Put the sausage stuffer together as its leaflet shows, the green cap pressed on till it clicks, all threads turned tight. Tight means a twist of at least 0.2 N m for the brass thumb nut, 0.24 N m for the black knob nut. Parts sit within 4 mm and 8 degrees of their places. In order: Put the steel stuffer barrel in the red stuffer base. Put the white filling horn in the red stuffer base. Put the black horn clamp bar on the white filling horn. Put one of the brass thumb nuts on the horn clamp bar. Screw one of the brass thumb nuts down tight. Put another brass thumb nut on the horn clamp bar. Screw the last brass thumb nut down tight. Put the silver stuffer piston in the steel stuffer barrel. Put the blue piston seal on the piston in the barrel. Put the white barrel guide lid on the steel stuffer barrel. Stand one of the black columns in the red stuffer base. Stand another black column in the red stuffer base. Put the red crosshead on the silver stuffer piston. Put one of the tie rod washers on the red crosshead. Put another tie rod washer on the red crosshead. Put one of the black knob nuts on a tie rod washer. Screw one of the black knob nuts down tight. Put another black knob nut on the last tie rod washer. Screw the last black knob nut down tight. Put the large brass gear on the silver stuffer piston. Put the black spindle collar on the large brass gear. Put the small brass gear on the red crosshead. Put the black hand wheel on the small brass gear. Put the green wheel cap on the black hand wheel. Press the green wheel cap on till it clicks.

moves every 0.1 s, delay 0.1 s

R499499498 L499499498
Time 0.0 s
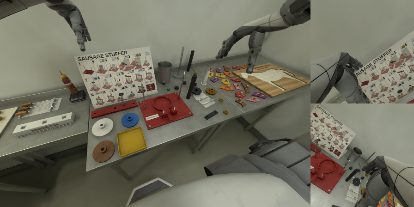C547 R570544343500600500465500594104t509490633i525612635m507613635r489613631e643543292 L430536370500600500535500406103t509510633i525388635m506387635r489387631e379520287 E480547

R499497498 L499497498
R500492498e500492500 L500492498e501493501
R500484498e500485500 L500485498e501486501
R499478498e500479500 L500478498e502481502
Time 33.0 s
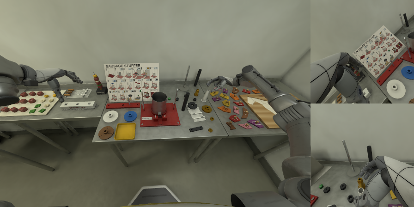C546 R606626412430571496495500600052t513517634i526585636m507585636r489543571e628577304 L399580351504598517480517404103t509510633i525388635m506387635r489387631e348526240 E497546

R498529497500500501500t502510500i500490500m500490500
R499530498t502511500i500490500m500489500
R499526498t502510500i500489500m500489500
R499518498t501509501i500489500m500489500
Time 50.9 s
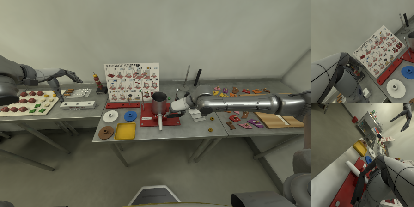C546 R525632355496597524400497496060t510499634i517601636m507549568r489547560e626564310 L399580351504598517480517404103t509510633i525388635m506387635r489387631e348526241 E497546

R458497511501504501500t500522501
R470503507t500522501
R486511503t500522501
R498513500501501501500t501522501
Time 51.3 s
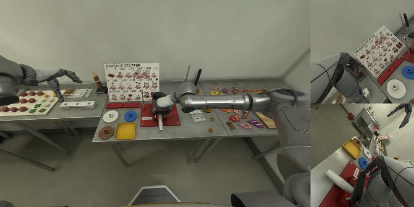C546 R509633360497597524400497500060t510499634i517601636m507549568r489547560e616572317 L399580351504598517480517404103t509510633i525388635m506387635r489387631e349526240 E497546

Rt501522501
R502502498500500500500t501522501
Rt501522501
Rt501522501
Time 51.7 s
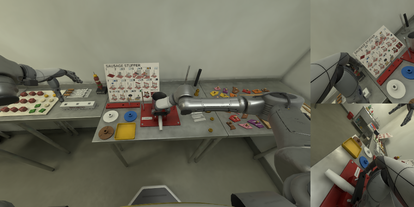C546 R509636360497597524400496501060t510499634i517601636m507549568r489547560e616573317 L399580351504598517480517404103t509510633i525388635m506387635r489387631e348526240 E497546

Rt501522501
R502500498t501522501
R503501498t501522501
R502503498t501522501
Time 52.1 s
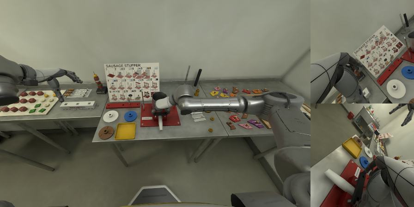C546 R509636360497597524400497501060t510499634i517601636m507549568r489547560e616573316 L399580351504598517480517404103t509510633i525388635m506387635r489387631e349526240 E497546

R501504499t501522501
R501504499t501522501
R501504499t501522501
R501504499t501522501
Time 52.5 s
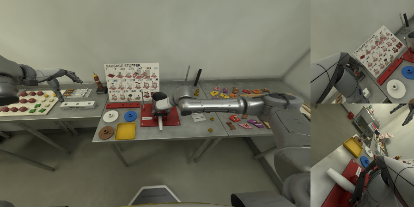C546 R509638360497597524400497501060t510499634i517601636m507549568r489547560e616575316 L399580351504598517480517404103t509510633i525388635m506387635r489387631e349526240 E497546

R501503499t501522501
Rt501522501
Rt501522501
Rt501522501
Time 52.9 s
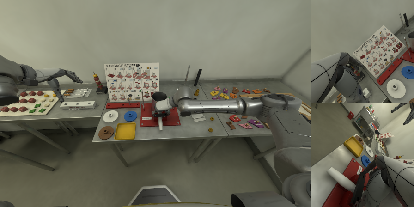C546 R509639360497597524400497501060t510499634i517601636m507549568r489547560e616575316 L399580351504598517480517404103t509510633i525388635m506387635r489387631e349526240 E497546

Rt501522501
Rt501522501
Rt501522501
Rt501522501
R502499499t501522501
Rt501522501
Rt501522501
Rt501521501
Rt501521501
R501504498t501521501
R501508498t501521501
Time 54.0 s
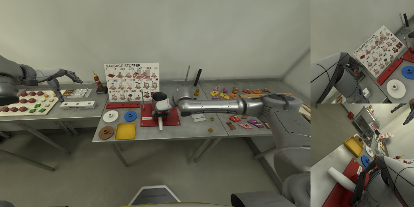C546 R510639360497597524400496501060t510499634i517601636m507549568r489547560e616576316 L399580351504598517480517404103t509510633i525388635m506387635r489387631e349526240 E497546

R500509498t501522501
R500506499t501522501
Rt501522501
R501500498t501522501
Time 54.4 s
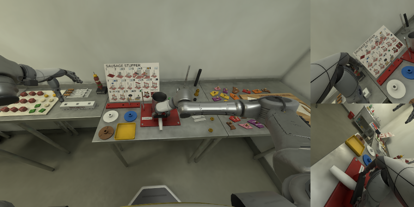C546 R509643359497597524400497501060t510499634i517601636m507549568r489547560e615578315 L399580351504598517480517404103t509510633i525388635m506387635r489387631e349525240 E497546

Rt501522501
Rt501522501
Rt501516501i500485501
Rt500505501i500495501
Rt500499500i500501500
hold
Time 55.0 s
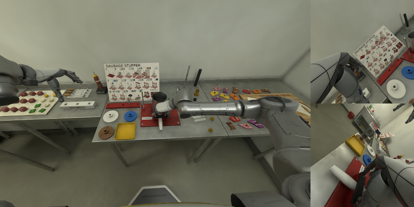C546 R509643359497597524400497500062t510498634i516602636m507549568r489547560e616578315 L399580351504598517480517404103t509510633i525388635m506387635r489387631e349525240 E497546

hold
Rt500499500i500501500
Rt499497500i500503500
Rt499496500i500504500
